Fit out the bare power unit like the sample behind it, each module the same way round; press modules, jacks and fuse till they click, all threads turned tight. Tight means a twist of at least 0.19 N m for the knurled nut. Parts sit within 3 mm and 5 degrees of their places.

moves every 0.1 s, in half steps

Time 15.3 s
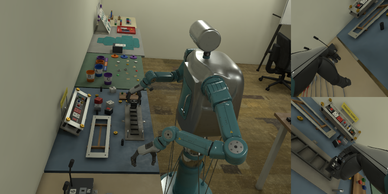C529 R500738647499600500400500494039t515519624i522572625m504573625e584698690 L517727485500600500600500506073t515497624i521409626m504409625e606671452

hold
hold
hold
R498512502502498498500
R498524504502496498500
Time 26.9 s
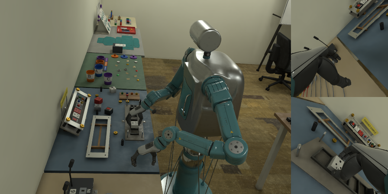C529 R504748595500600501400500491038t515521624i521573625m504574624e568712658 L518727485500600500600500506073t515497624i521409626m504409625e606672452

R509536507502500494500
hold
hold
R504516502502498498500t502525493i500484496m500491498
R500500502500498500500t500501500i500500501m500499500
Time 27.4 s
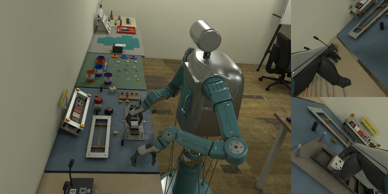C529 R504748595500600501400500491039t515520624i521574625m504574625e568712658 L517727485500600500600500506073t515497624i521409626m504409625e606672452

R500496500t500499500i500501500m500501500
R500498500t500499500i500501500m500501500
Rt500499500i500501500m500502500
R500498500t500498500i500502500m500502500
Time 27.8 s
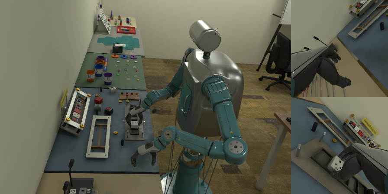C529 R504748595500600500400500490044t515517624i521576625m504577625e568712658 L517727485500600500600500506073t515497624i521409626m504409625e606671452

R500492500t500490500i500509500m500509500
R500484500i500510500
R500476500t500494500i500506500m500505500
R498468502t500499500i500501500
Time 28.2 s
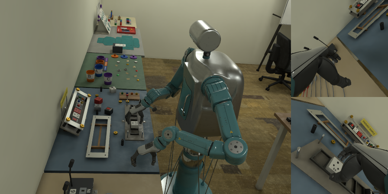C529 R504744595500600500400500490061t515509624i521585625m504584625e567712658 L517727485500600500600500506073t515497624i521409626m504409625e606671452

R490450505i500498500m500499500
R477438516
R443450539500502500500
R410470563
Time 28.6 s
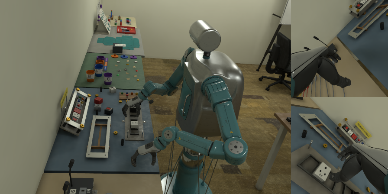C529 R495733601500600500400500491059t515510624i521583625m504584625e562710658 L517727485500600500600500506073t515497624i521409626m504409625e606671452

R391488577500502500500e449466536
R387496581500502500500e451464536
R387498581
R387500581500502500500
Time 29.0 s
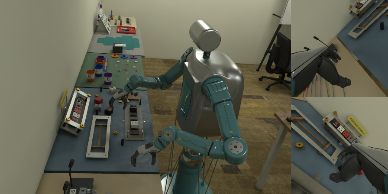C529 R472732618501600500400501492059t515510624i521583625m504584625e551703665 L517727485500600500600500506073t515497624i521409626m504409625e606671452

R387500581
R387500579500502502500
R389504579500504502500
R393510575
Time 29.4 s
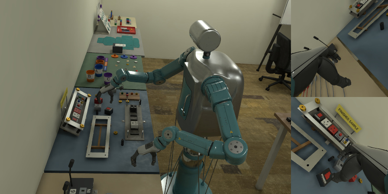C529 R449733635501600500400501494059t515510624i521583625m504584625e540694666 L517727485500600500600500506073t515497624i521409626m504409625e606671452

R411524561
R434540545
R466546525
R487542509
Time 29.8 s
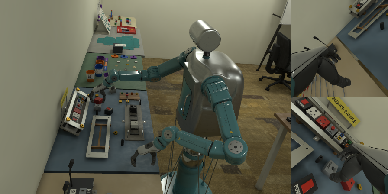C529 R437740643501600500400501495059t515510624i521583625m504584625e531687661 L517727485500600500600500506073t515497624i521409626m504409625e606671452

R498528500
hold
R502502498500502500500
Rm500501501
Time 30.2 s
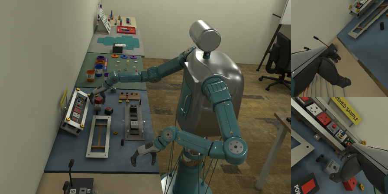C529 R437742643500600500400500495059t515510624i521583625m504583625e531687660 L517727485500600500600500506073t515497624i521409626m504409625e606671452

R500502500500500500500
hold
R500500500
R500508500
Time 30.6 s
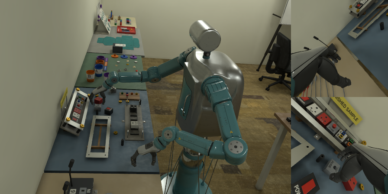C529 R437742643500600500400500495059t515510624i521583625m504583626e531688660 L517727485500600500600500506073t515497624i521409626m504409625e606671452

R502524502m500500499
R502534500
R500536500
R498528500m501504500
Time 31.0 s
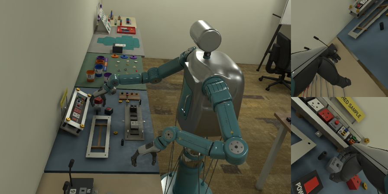C529 R438748644498600500400498495057t515510624i521583625m504579625e532688659 L518727485500600500600500506073t515497624i521409626m504409625e606671452

R496520500500500498500m501506500
Rm501507500
hold
Rm500508500
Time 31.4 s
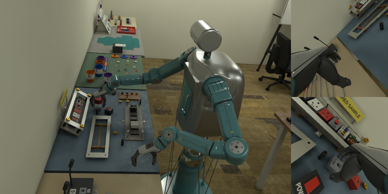C529 R438748644496600500400496496057t515510624i521583625m504581625e533690659 L518727485500600500600500506073t515497624i521409626m504409625e606671452

Rt500504500i500497500m500500501
Rt500509500i500492500m500492500
Rt500513500i500488500m500489500
Ri500489500m500495500
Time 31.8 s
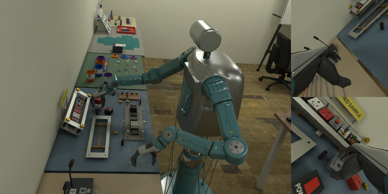C529 R437750644497600500400497495042t515517624i521575625m504574625e533690659 L517727485500600500600500506073t515497624i521409626m504409625e606672452

Rt500498500i500495500
Rt501506499m500498499
Rt502519496i500490497m500494498
Rt503531492i499483495m500490497
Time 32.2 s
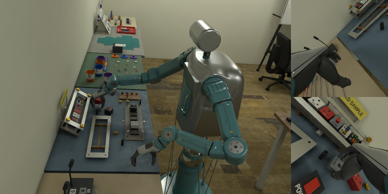C529 R437750643500600500400500495040t515518624i521573625m504573625e531688657 L517727485500600500600500506073t515497624i521409626m504409625e606671452

Rt503533491i499481495m500489497
Rt503533491i499480495m500488497
hold
Ri500479494
hold
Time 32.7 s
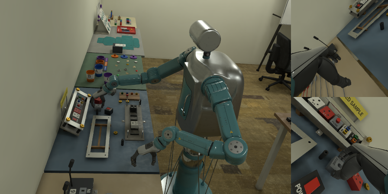C529 R437750643500600500400500495039t515519624i521573625m504572625e531688657 L517727485500600500600500506073t515497624i521409626m504409625e606671452

hold
R502480500500496500500
R504456498500488500500
R514426495500468500500
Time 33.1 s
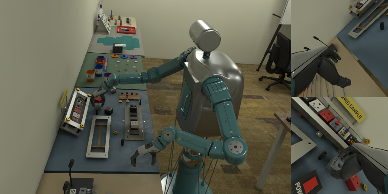C529 R437745643500600500400500491039t515518624i521572625m504572625e532688660 L517727485500600500600500506073t515497624i521409626m504409625e606671452

R535408489500446500500
R572420476498430500500
R605446465498424498500e550504576
R626474458500422498500
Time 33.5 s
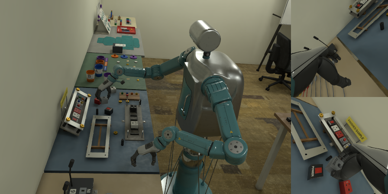C529 R451730639499600500414500449039t515518624i521572625m504572625e539688673 L517727485500600500600500506073t515497624i521409626m504409625e606671452

R632492455500422498500
R632502453498422498500
R632502453498422498500
R630504455498424498500
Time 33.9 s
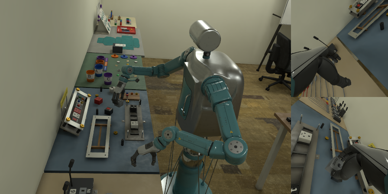C529 R478729629499600501454500411039t515518624i521572625m504572625e549689684 L517727485500600500600500506073t515497624i521409626m504409625e606671452

R626508458498426498500
R605522465498434498500
R581536473500446498500t502533490m501488496
R546542484500466498500
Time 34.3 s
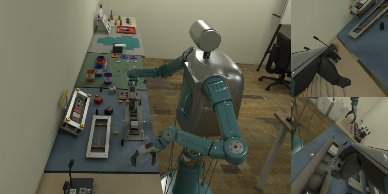C529 R500733621499600500499500400039t515518624i521572625m504572625e554691686 L517727485500600500600500506073t515497624i521409626m504409625e606671452

R519538494500482498500
R502524498
hold
hold
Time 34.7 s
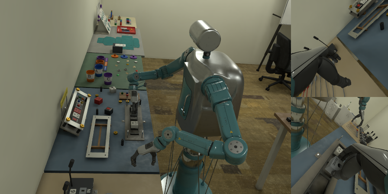C529 R502738621500600500507500400039t515519624i522572625m505572625e555692685 L517727485500600500600500506073t515497624i521409626m504409625e606671452

hold
R500512502498500500500
R500526502498498500500
R500530502
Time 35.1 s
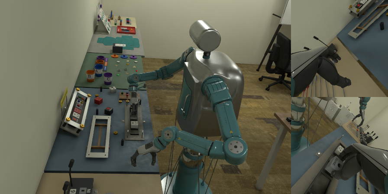C529 R502741621500600499508499400039t515519624i522572625m505572625e555693685 L517727485500600500600500506073t515497624i521409626m504409625e606671452

R500524500
R500518500
R500512500
R500508500
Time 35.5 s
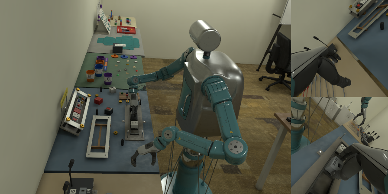C529 R502745621500600499508499400039t515519624i522572625m505572625e556694684 L517727485500600500600500506073t515497624i521409626m504409625e606671452

R500508500
hold
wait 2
R502504500t505544483i499473491m500484494
R502508500t506546481i499471490m500483494
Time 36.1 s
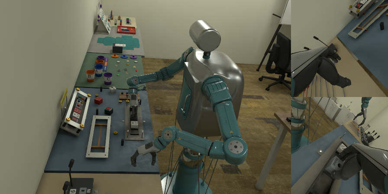C529 R502746621500600499508499400038t514519624i522572625m505572625e556694683 L517727485500600500600500506073t515497624i521409626m504409625e606671452

R502512502t506547480
R504516502502500500500
R504518502
R504518502i497470489m500482493
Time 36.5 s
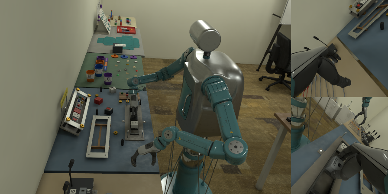C529 R502747621499600500507500400038t514519624i523572625m505573625e556694683 L517727485500600500600500506073t515497624i521409626m504409625e606671452

R506522502
R506524504502500496500
R506528504
R506532504
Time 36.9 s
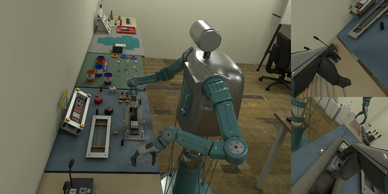C529 R502748621500600500507500400038t514519624i521572625m505572625e556695683 L518727485500600500600500506073t515497624i521409626m504409625e606671452

R506530504502500498500
R505532506
R505534506
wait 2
R504514504500500498500t503525494i499484496m500491498
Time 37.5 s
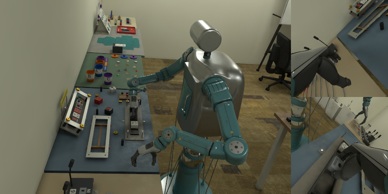C529 R502748621499600500507500400038t514519624i521572625m505572624e556695683 L518727485500600500600500506073t515497624i521409626m504409625e606671452

R500498500t500501500i500500501m500499500
R498496500498500500500t500499500i500501500m500501500
Rt500499500i500501500m500501500
Rt500499500i500501500m500502500
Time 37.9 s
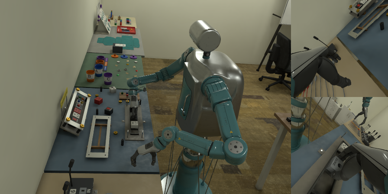C529 R502748621499600499508499400043t514516624i521574625m504575625e556695683 L517727485500600500600500506073t515497624i521409626m504409625e606671452

R500498500t500498500i500502500m500502500
R500490500t501492500i500509500m500509500
R500484500t501488500i500514500m500513500
R500476500t501488500i500515500m500515500
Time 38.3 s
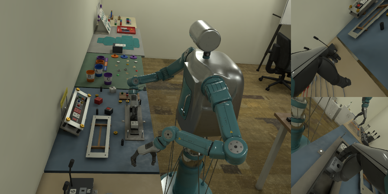C529 R502746621499600499508499400058t514510624i521582626m504582625e556694684 L517727485500600500600500506073t515497624i521409626m504409625e606671452

R500468500i500508500m500508500
R498458502500508500500t501497500
R494452501500520500500
R477458506500540498500
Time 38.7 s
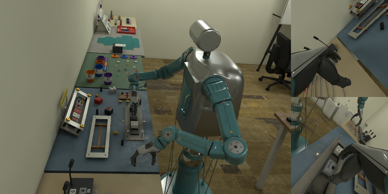C529 R501737621499600499501499400073t515503624i521591626m504591625e556692686 L517727485500600500600500506073t515497624i521409626m504409625e606671452

R459468513500558498500
R447480516500568500500
R442488517500572500500
R440494519500572500500
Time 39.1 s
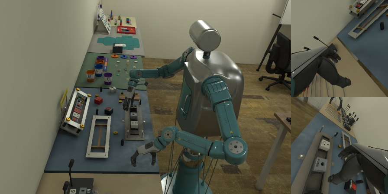C529 R491732624500600500456500410073t515503624i521591626m504591625e558692687 L517727485500600500600500506073t515497624i521409626m504409625e606671452

R440498519500572500500
R438500519500572500500
R438500519500572500500
R438500519502572500500
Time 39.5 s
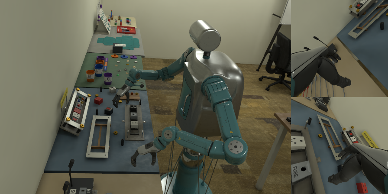C529 R479732628500600500417500444073t515503624i521591626m504591625e557696682 L517727485500600500600500506073t515497624i521409626m504409625e606671452

R440502517502572500500
R440504517500572500500
R440508517500570500500
R442516517502568500500
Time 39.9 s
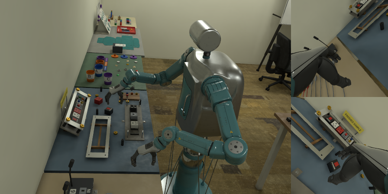C529 R466733632500600499400500492073t515503624i521591626m504591625e551700671 L517727485500600500600500506073t515497624i521409626m504409625e606671452

R449522514502566500500
R463528509502558500500
R479532506502546500500
R492532503502530500500
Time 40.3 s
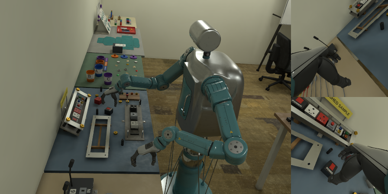C529 R458738635500600500406500533073t515503624i521591626m504591625e546701659 L517727485500600500600500506073t515497624i521409626m504409625e606671452

R498530500500514500500
R500520498500504500500
hold
R500500500
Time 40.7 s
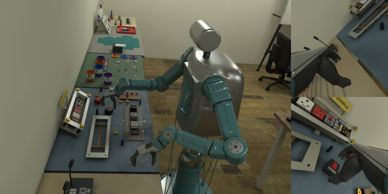C529 R458742635500600500408500539073t515503624i521591626m504591625e546702656 L517727485500600500600500506073t515497624i521409626m504409625e606671452

hold
hold
R500516500t500506500i500495500m500494500
R500530500t500512500i500490500m500489500
R500536500500502500500t500513500i500489500m500488500
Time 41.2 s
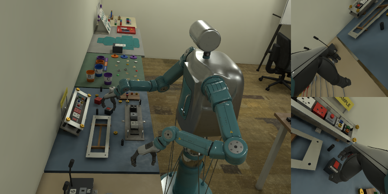C529 R457746635500600500408500539059t515510624i521584626m504583625e547702656 L517727485500600500600500506073t515497624i521409626m504409625e606671452

R500530500t500512500i500489500m500488500
R502518500t500510500i500488500m500489500
R500506500t500508500i500495500m500495500
Rt500497500i500498500m500501500
Rt500510498i500493498m500497499
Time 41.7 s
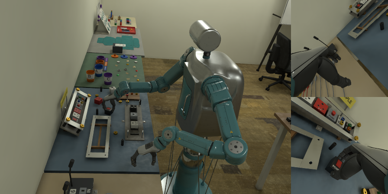C529 R457749635500600500408500540043t515517625i521575626m504575626e547703655 L517727485500600500600500506073t515497624i521409626m504409625e606671452

Rt501523495i500485497m500492498
Rt503533490i499479494m500488496
Rt503531491m500489497
Rt503533490i499478494m500487496
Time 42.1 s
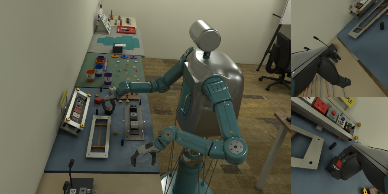C529 R457749635500600500408500540039t515519624i521573625m504574625e547703655 L517727485500600500600500506073t515497624i521409626m504409625e606671452

Rt503532490
hold
hold
R500480500500498500500
R502456496500496500500
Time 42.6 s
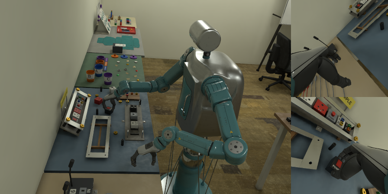C529 R458747635500600500408500539039t515519624i521573625m504573625e547703655 L517727485500600500600500506073t515497624i521409626m504409625e606671452

R511424485500490500500
R527408468500484500500
R553420442500480500500
R577448416500478500500
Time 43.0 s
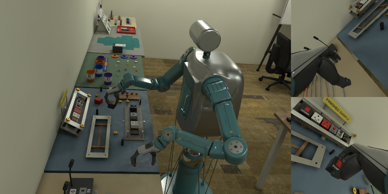C529 R465731626500600500404500528039t515519624i521573625m504573625e548703657 L517727485500600500600500506073t515497624i521409626m504409625e606671452

R591476401500476498500
R593492395500476498500e530522476
R593500393500478498500e529522470
R593502395500478500500e525518468
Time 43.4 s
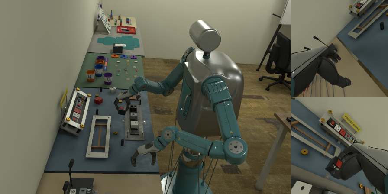C529 R484729604500600500401500512039t515519624i521573625m504573625e554708652 L517727485500600500600500506073t515497624i521409626m504409625e606671452

R591502397500478500500e512510477
R589506401500478500500e510508475
R575520416498482498500e516510473
R557534437498486498500
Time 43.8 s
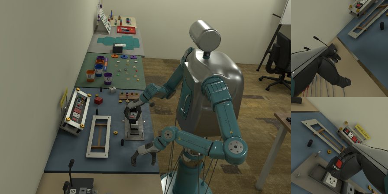C529 R501731585500600500400500497039t515519624i521573625m504573625e557710647 L517727485500600500600500506073t515497624i521409626m504409625e606671452

R531542464500490498500
R511538487500494500500
R502524498
hold
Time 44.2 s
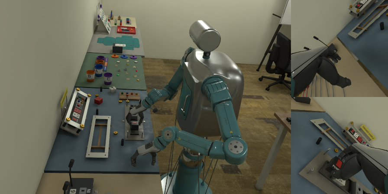C529 R504738582500600500400500494039t515519624i521573625m504573625e561711646 L517727485500600500600500506073t515497624i521409626m504409625e606671452

hold
hold
R500512502500498500500
R500526502500494500500
R502530502
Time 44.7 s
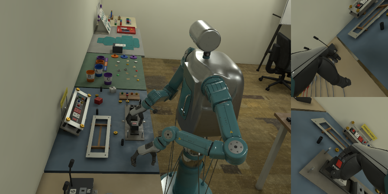C529 R504740582500600500400500492039t515519624i521573625m504573625e562712647 L517727485500600500600500506073t515497624i521409626m504409625e606671452

R502524500
R500518500
R500512500
R500508500
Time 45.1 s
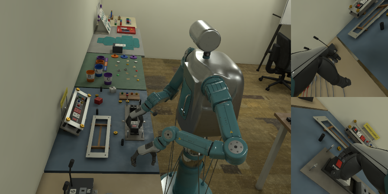C529 R504744582500600500400500491039t515519624i521573625m504573625e563712648 L517727485500600500600500506073t515497624i521409626m504409625e606671452

R500506500
R500504500
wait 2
Rt503538487i499475492m501486496
R500506502t504545481i499470489m501483495
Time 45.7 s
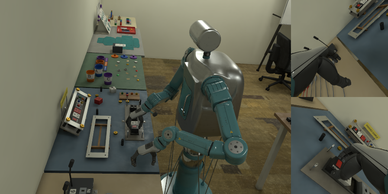C529 R504745582500600500400500491039t516519624i521573625m504573625e563712648 L517727485500600500600500506073t515497624i521409626m504409625e606671452

R500512502500500498500t504546480i499469489
R502514502t504547480m500483494
R502518502t504546480
R502520502
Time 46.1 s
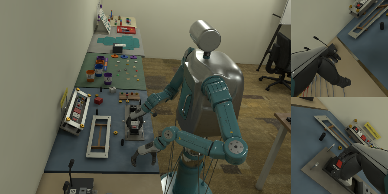C529 R504746582500600500400500491038t515520624i520573625m504573625e564712648 L517727485500600500600500506073t515497624i521409626m504409625e606671452

R504522504502500498500
R504526504
R506528504502500496500
R506532504
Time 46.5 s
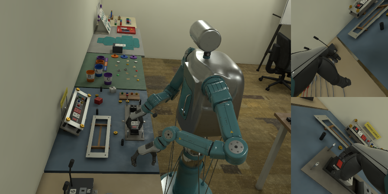C529 R504747582500600500400500491038t515520624i519573625m503573625e564712648 L518727485500600500600500506073t515497624i521409626m504409625e606671452

R505536506
R507534507504500496500
R507536509
R507538509
